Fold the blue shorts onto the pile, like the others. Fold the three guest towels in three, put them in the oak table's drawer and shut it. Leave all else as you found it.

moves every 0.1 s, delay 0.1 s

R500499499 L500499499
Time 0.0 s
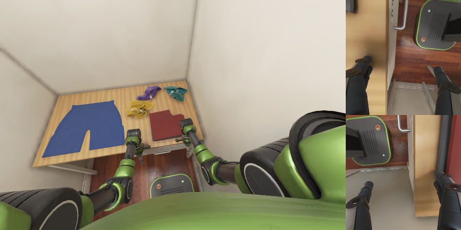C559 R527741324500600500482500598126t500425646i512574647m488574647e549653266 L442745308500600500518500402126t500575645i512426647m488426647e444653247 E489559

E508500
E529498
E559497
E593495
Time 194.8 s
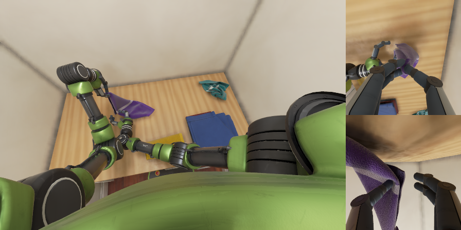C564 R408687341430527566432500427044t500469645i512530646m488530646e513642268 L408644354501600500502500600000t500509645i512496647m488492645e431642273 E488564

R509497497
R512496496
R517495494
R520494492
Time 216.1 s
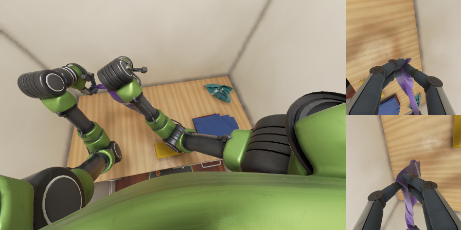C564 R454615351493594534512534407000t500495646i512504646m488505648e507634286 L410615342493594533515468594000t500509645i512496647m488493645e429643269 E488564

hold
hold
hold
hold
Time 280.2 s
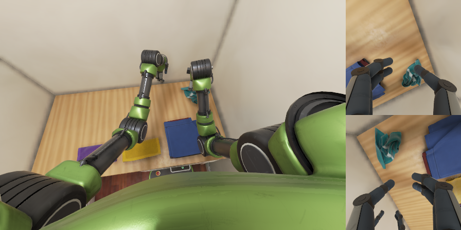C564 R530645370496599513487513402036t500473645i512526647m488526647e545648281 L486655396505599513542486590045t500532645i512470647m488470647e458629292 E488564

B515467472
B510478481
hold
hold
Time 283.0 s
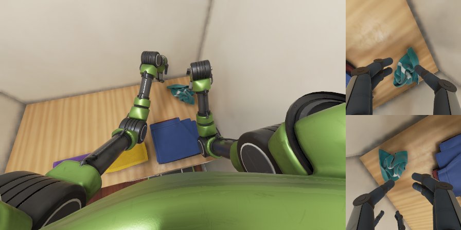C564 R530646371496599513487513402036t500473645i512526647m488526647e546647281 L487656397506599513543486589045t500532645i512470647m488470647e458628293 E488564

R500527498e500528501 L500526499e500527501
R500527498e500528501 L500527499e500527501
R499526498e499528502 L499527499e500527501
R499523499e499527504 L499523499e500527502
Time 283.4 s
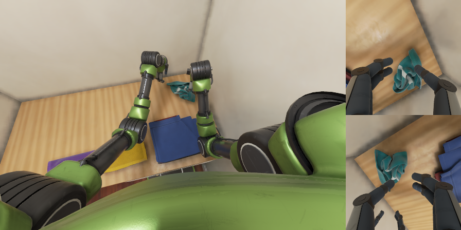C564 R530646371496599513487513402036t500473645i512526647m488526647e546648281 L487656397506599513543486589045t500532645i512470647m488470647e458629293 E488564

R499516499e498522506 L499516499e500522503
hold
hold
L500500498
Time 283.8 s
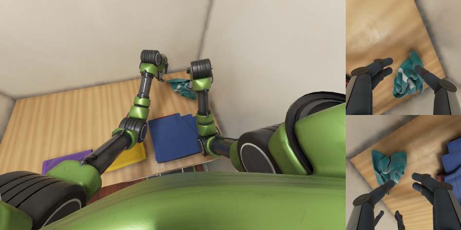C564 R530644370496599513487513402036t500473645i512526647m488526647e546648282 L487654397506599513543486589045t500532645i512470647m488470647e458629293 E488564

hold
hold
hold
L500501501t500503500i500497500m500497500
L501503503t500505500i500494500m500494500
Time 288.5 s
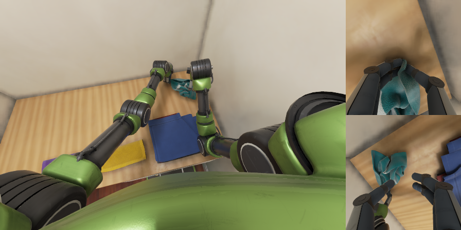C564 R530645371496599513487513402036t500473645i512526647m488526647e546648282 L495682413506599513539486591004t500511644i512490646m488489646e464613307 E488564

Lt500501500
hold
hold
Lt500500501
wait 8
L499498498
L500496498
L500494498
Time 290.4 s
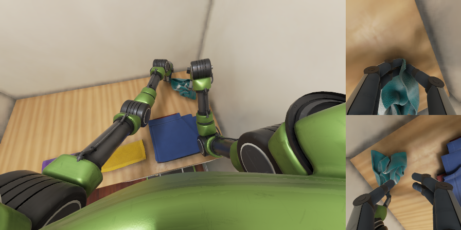C564 R530645370496599513487513402036t500473645i512526647m488526647e546648282 L495680413506599513539486591006t500512645i512489646m488489647e464614306 E488564

hold
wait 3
Lt500493497i500505499m500506498
Lt500483492i500512495m500513494
Lt500475486i500519491m500520490
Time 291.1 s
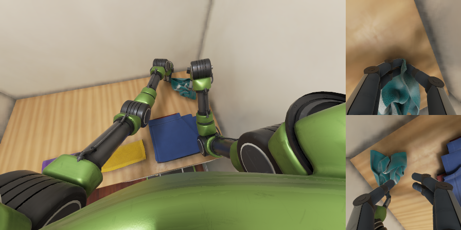C564 R530645370496599513487513402036t500473645i512526647m488526647e546648282 L495680413506599513539486591001t500509644i512491646m488490646e464614306 E488564

Lt500475484i500520490m500522489
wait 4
R499500500 L498498498
R499501502 L496498497
R498503505500501500500 L493498496500499500500
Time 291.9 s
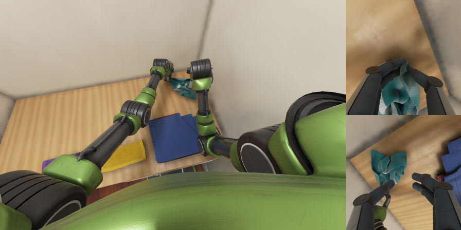C564 R530645371496599513487513402036t500473645i512526647m488526647e546648282 L495679412506599513539486591000t500507643i512493645m488492645e464614306 E488564

R498504508499501499500 L489498494
R496506512499502499500 L484498492499498500500
R495508516498502499500 L480498490
R495510518498503499500 L478497490499498500500
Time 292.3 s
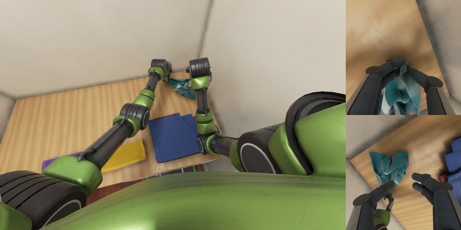C564 R529646374497599513486512402036t500473645i512526647m488526647e545648284 L492679411505599513538486592000t500507643i512493645m488492645e462617304 E488564

R495510519498503499500 L477497489499498501500
R495510519499503499500 L478496489
R495510519499503499500 L477497488499498501500
R495510519499503499500 L477497489499498500500
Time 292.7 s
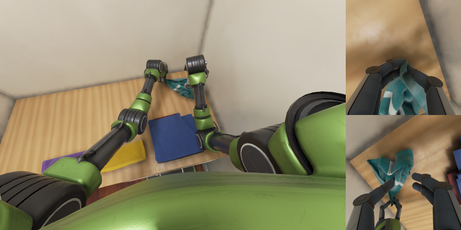C564 R528650381498599510482510402036t500473645i512526647m488526647e544646289 L484678408504599512536488593000t500507643i512493645m488492645e458623299 E488564

R494510519499503498500 L477497489499498500500
R495511519498503498500 L477497489499498500500
R495510519 L478497489
R496509517499502499500 L480497490499498501500
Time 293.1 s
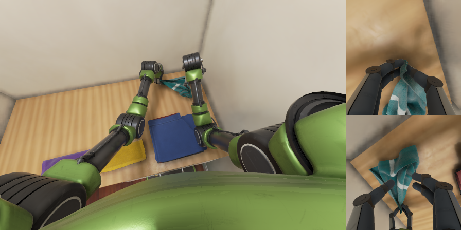C564 R526654387500600508480508402036t500473645i512526647m488526647e542644293 L477678404504599511534488593000t500507643i512493645m488492645e455627296 E488564

R496507514499502499500 L484498491
R497505510 L487498494
R498503506 L491499495
R499501503
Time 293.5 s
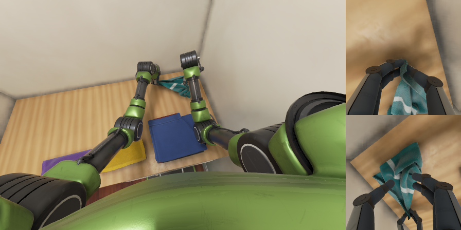C564 R525656391501600507478507403036t500473645i512526647m488526647e541642296 L473677403503599510533489594000t500507643i512493645m488492645e453629294 E488564

hold
hold
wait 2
R499500501t500503500i500498500m500498500
R499502504500499500500t500509497i500493498m500493498
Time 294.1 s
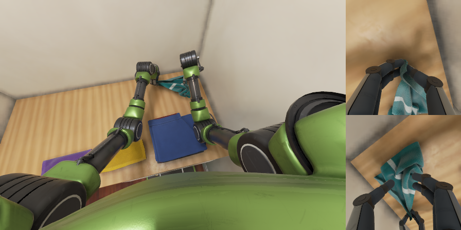C564 R525656392501600507478507403036t500473645i512526647m488526647e541642297 L472677402503599510533489594000t500507643i512493645m488492645e453629294 E488564

R498504510500497500500t500504499i500497499m500497499
R497507516500495500500t500509497i500492498m500492498
R496511523501492500500t500496502i500502501m500502501
R495513529501491500500
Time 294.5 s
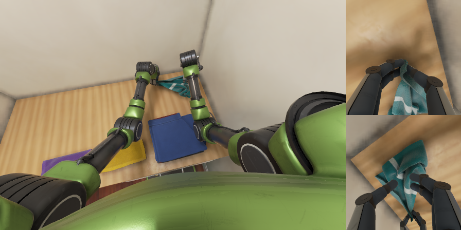C564 R525659396501600507482507402022t500481644i512520645m488520645e541641299 L472677402503599510533489594000t500507643i512493645m488492645e453629294 E488564

R495515533501490500500
R494516535501489500500
R494516535502489500500
R494515534502489500500
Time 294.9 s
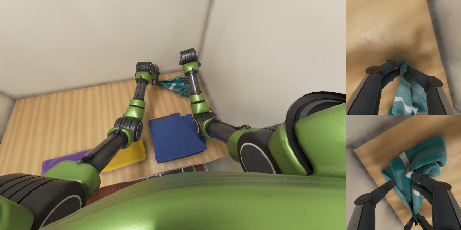C564 R523663406501600507492507401031t500475646i512523646m488524646e541638304 L472677402503599510533489594000t500507643i512493645m488492645e453629294 E488564

R495514530501490500500
R496511526501492500500
R497508519501494500500
R498505512
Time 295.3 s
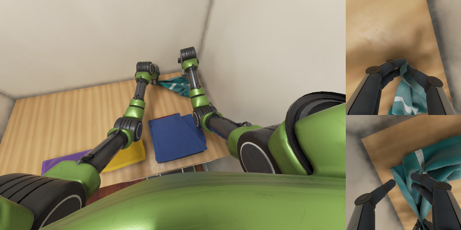C564 R522668416500600508503508400032t500475646i512523646m488524646e540633310 L472677402503599510533489594000t500507643i512493645m488492645e453629294 E488564

R499502506501498500500
hold
hold
hold
R500500500
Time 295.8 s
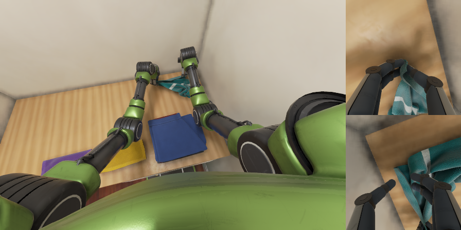C564 R521669418500600509505509400032t500475646i512523646m488524646e540632313 L472677402503599510533489594000t500507643i512493645m488492645e453629294 E488564

R500502501
R500505503
R500508504499500500500
R500512505
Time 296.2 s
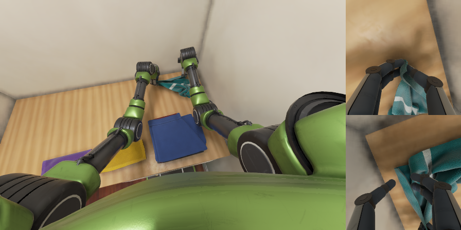C564 R521670419500600509505509400032t500475646i512523646m488524646e540632313 L472677402503599510533489594000t500507643i512493645m488492645e453629294 E488564

R500515506
R500518505
R500520504499500500500
R500518502
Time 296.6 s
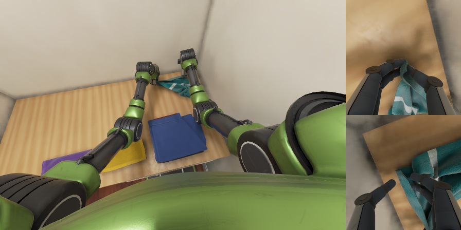C564 R521675421500600507505507400032t500475646i512523646m488524646e540630314 L472677402503599510533489594000t500507643i512493645m488492645e453629294 E488564

R500515501
R500510500
R500507499
hold
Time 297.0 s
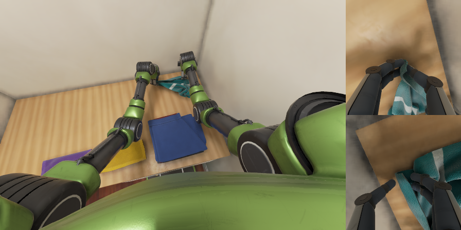C564 R522680422500600507505507400032t500475646i512523646m488524646e540629315 L472677402503599510533489594000t500507643i512493645m488492645e453629294 E488564

hold
R500500499
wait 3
Rt500496499i500505500m500505500
R500500498m500506500
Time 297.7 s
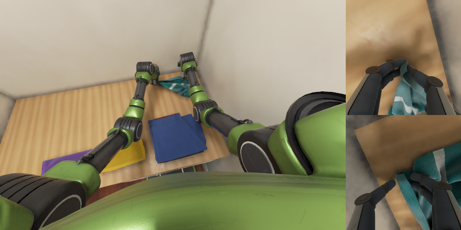C564 R522681422500600507505507400032t500475646i512524646m488524646e540629315 L472677402503599510533489594000t500507643i512493645m488492645e453629294 E488564

R501500497t500497500
R501501496m500504500
R501501496
hold
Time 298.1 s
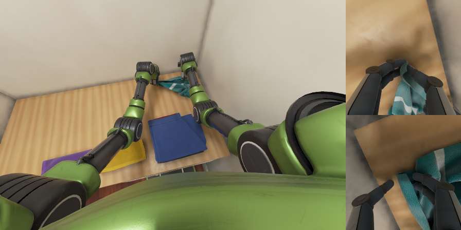C564 R522681421500600507505507400041t500471645i512528646m488530646e541630315 L472677402503599510533489594000t500507643i512493645m488492645e453629294 E488564

Rm500500501
R500500498
hold
Ri500500501m500499500
hold
Rm500499500
hold
Ri500501500m500499500
Rt500504500i500495500m500495500
Rt500505500i500494500m500494500
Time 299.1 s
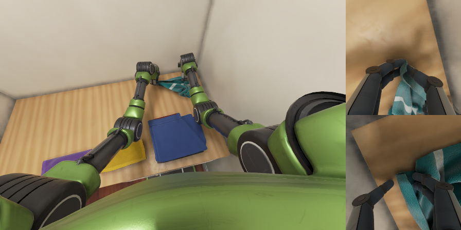C564 R522682421500600506505506400040t500471646i512527647m488528647e541630315 L472677402503599510533489594000t500507643i512493645m488492645e453629294 E488564

R501500499t500505500m500494500
Rt500505500i500494500m500494500
Rt500505500m500495500
Rt500504499i500496499m500497499
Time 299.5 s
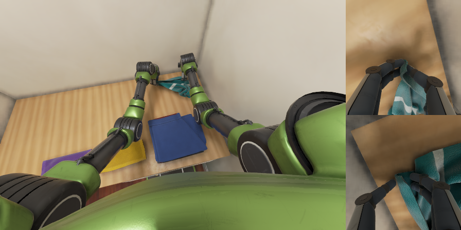C564 R522682421500600507505507400028t500477646i512521647m488522647e541630314 L472677402503599510533489594000t500507643i512493645m488492645e453629294 E488564

Rt500512496i500490497m500490497
Rt500518493i500485495m500485495
Rt500514494i500489496m500489496
R500499499t500505499i500495499m500495499
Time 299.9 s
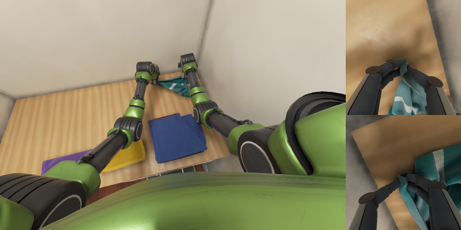C564 R522682421500600507505507400001t500492641i512509644m488510644e541630314 L472677402503599510533489594000t500507643i512493645m488492645e453629294 E488564

R501499500t500499502i500500501m500499501
R502500501t500497502i500502501m500500501
R503500501t500497502i500502501m500500501
R502501501t500497502m500500501
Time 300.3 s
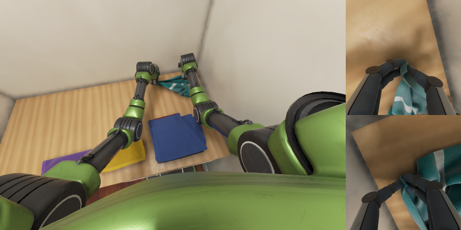C564 R523682421500600507505507400001t500491642i512508644m488511645e541630315 L472677402503599510533489594000t500507643i512493645m488492645e453629294 E488564

R500501501t500497502i500502502m500501501
R499500502
R498499502
R498499501
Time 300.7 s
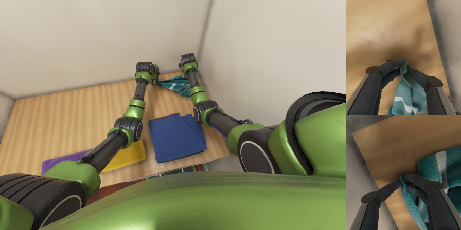C564 R523683422500600507505507400007t500487645i512511646m488512646e541629316 L472677402503599510533489594000t500507643i512493645m488492645e453629294 E488564

R498499500
hold
hold
Rt500499500
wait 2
R498498499t500506498i500495498m500496498
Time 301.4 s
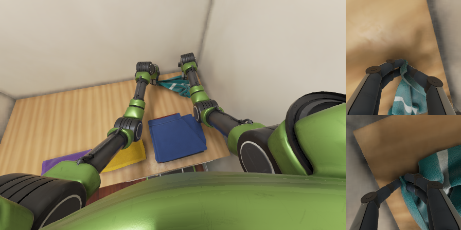C564 R523683422500600507505507400008t500486645i512511646m488512646e541629316 L472677402503599510533489594000t500507643i512493645m488492645e453629294 E488564

R496498499t500516493i500488495m500488495
R495497499t500524487i500481491m500481491
Rt500523487i500482491m500481491
Rm500481491
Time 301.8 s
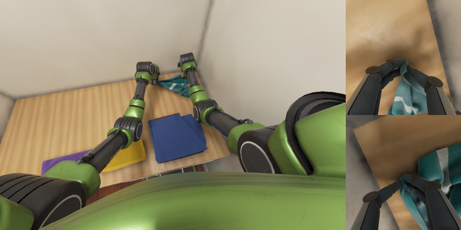C564 R521682422500600507505507400000t500493642i512505644m488508644e540629316 L472677402503599510533489594000t500507643i512493645m488492645e453629294 E488564

hold
Ri500483491
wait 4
R499496498 L499496499
R499490498e500490501 L499490499e500489503
R499481498e500481501 L499481499e500480503
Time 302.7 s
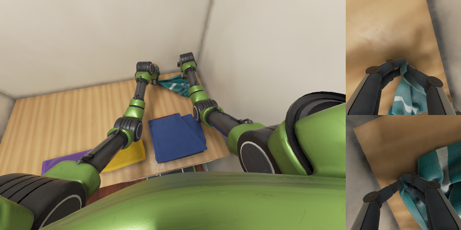C564 R521682422500600507505507400000t500493642i512505644m488508644e540629316 L472677402503599510533490594000t500507643i512493645m488492645e453629294 E488564

R500472499e500473502 L500471499e500472503
R500465499e500470502 L500465498e500470503
R500466499e500470502 L500466498e500470503
R500469499e500470502 L500469499e500470503
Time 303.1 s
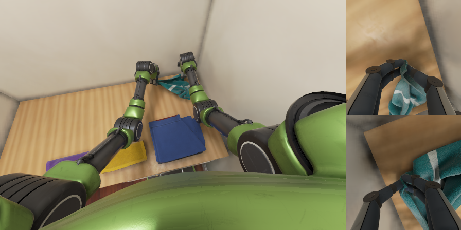C564 R521681422500600507505507400000t500493642i512505644m488508644e540629316 L472675402503599510533489594000t500507643i512493645m488492645e453629294 E488564

R500473499e500470502 L500474499e500470503
R500479499e500471502 L500479499e500471502
R500486499e500479502
hold
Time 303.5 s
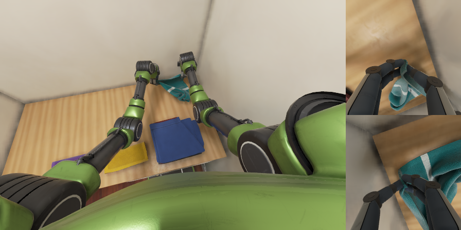C564 R521682422500600507505507400000t500493642i512505644m488508644e540629316 L472677402503599510533490594000t500507643i512493645m488492645e453629294 E488564

hold
hold
hold
R499496498501500500500 L499496498
R500492496 L499493498
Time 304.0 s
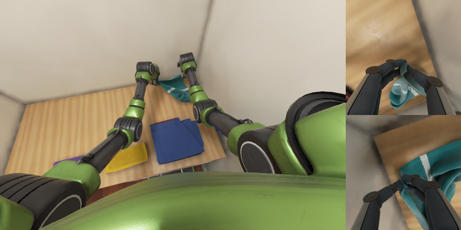C564 R521682422500600507505507400000t500493642i512505644m488508644e540629316 L472677402503599510533490594000t500507643i512493645m488492645e453629294 E488564

R500486493 L499488496
R500479491502501500500 L499483495501499500500
R499471488502502501500 L498476493502499500500
R498465485503502501500 L497470492
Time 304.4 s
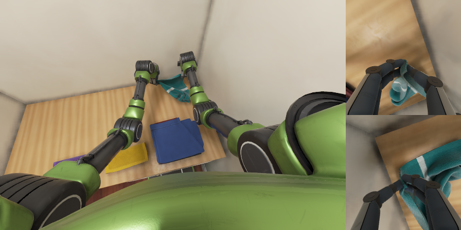C564 R521678421500600508505508400000t500493642i512505644m488508644e540630314 L472674401503599511532489594000t500507643i512493645m488492645e453629293 E488564

R497460484503502501500 L495467491502500500500
R495459483504502501500 L494465490502500500500
R494459483504502501500 L492465490503500501500
R493459483504502501500 L492464490
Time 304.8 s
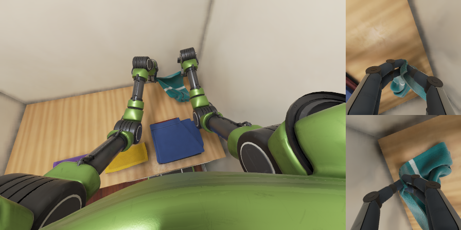C564 R520664416499599513502513401000t500493642i512505644m488508644e540634309 L470662399503599513532486594000t500507643i512493645m488492645e452631291 E488564

R492459483503502501500 L491465490503500501500
R492459484503502501500 L490465490
R491460485503502501500 L490465490502500500500
R490460486503502501500 L489464490502499500500
